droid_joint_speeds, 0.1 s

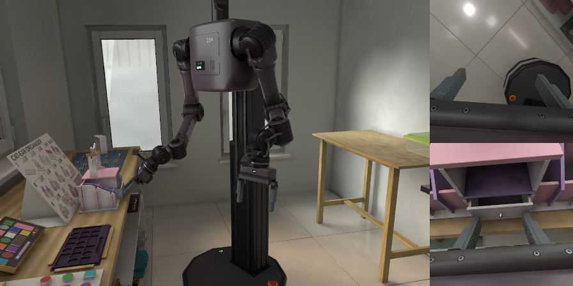R joints -12 7 -36 82 53 -30 21, 434 -193 771, 64 -37 -67, -49 -87 1, 64. L joints -31 -8 42 116 -61 -68 30, 245 371 832, 17 3 -99, 17 -99 0, 110. Torso joints 851. Base. Camera 942 1018 1251, -62 -75 -22, -77 64 -3

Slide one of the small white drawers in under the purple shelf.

[0.03, 0.01, 0.04, -0.03, -0.06, -0.01, 0.03, 0.42, 0.00, 0.00, 0.00, 0.00, 0.00, 0.00, 0.00, 0.00, 0.000, 0.000, 0.000, 0.00]
